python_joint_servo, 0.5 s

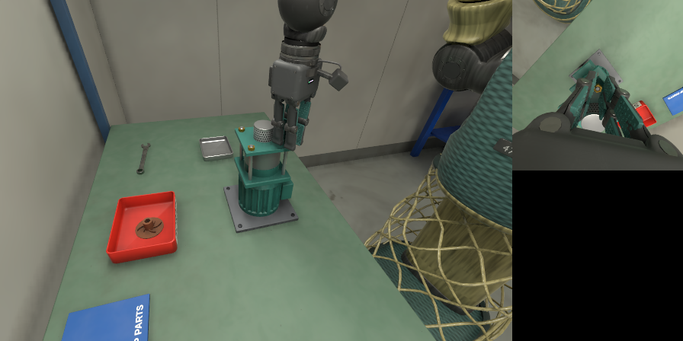R joints 159 6 5 121 -11 -39 75, 610 -213 985, 0 0 -100, 90 43 0, 16. Torso joints 549. Camera 869 151 1234, -37 -70 -61, -90 43 5
arm.servo_j([2.780, 0.097, 0.082, 2.120, -0.191, -0.680, 1.316])
arm.gripper.move(0.016)
torso.move(0.549)

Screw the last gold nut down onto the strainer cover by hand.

arm.servo_j([2.733, 0.353, 0.264, 2.121, -0.617, -0.788, 0.547])
torso.move(0.550)
